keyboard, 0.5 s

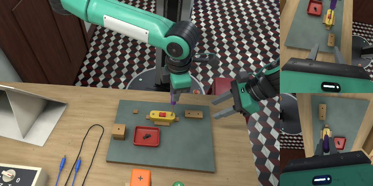R 84 543 443, 0 100 1, 13 1 -99, 16. L 222 599 427, -66 75 8, 12 0 99, 46. Camera 700, -3 77 64, 100 4 0

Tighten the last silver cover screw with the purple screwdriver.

R> a1 s2 e64 x16
